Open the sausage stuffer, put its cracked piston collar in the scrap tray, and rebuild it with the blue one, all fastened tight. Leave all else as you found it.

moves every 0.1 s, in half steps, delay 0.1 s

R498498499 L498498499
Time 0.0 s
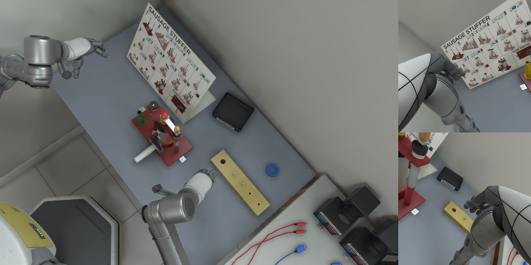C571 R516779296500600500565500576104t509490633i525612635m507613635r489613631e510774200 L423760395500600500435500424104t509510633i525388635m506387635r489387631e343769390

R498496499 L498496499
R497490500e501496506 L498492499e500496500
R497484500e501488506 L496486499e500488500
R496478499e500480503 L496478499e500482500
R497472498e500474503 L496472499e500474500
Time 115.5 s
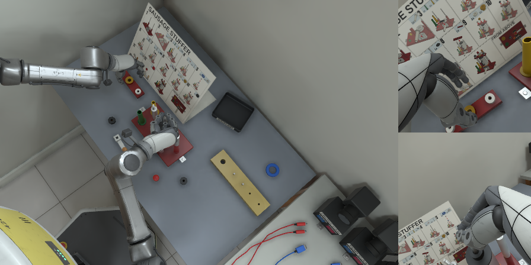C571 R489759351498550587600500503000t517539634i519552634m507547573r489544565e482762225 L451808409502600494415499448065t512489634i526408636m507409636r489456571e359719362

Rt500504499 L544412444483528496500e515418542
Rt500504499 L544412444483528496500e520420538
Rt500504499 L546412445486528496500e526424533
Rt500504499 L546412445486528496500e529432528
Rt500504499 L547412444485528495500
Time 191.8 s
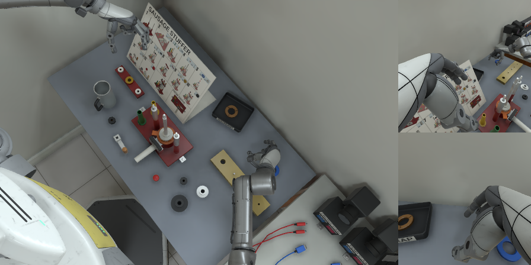C571 R581816339472581551587499549043t512510634i516591635m507547580r489543571e544760218 L459735399513587451403500475079t511497634i526401636m507401635r489457571e349678383

R539524419504540505500e443538464
R538524421505538503500
R536524425505536503500
R528518440504530505500
R519514458503522503500
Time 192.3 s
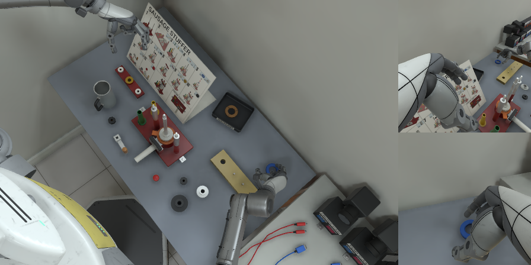C571 R591821320488577562598501517043t512510634i516591635m507547580r489543571e529770207 L459735399513587451403500475079t511497634i526401636m507401635r489457571e349678383

R509508477
hold
hold
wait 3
R502500499
hold
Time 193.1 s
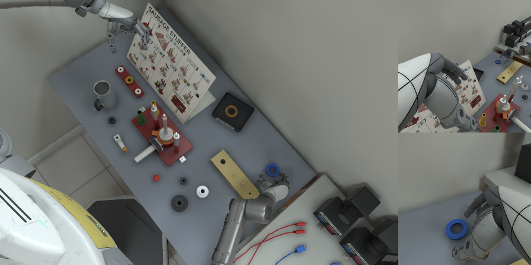C571 R594823314493576564600502508043t512510634i516591635m507547580r489543571e524772206 L459735399513587451403500475079t511497634i526401636m507401635r489457571e349678383

R500500500
hold
hold
R508504509
R515512521
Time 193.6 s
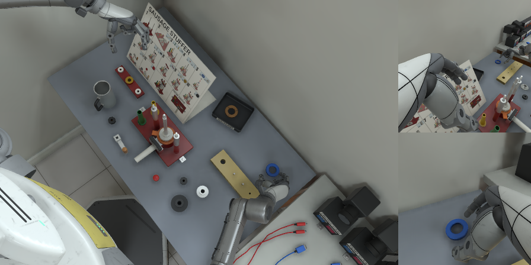C571 R594823314493576564600502508043t512510634i516591635m507547580r489543571e524772207 L459735399513587451403500475079t511497634i526401636m507401635r489457571e349678383

R520520530
R520528527
R514530517
R504528505
R500516497
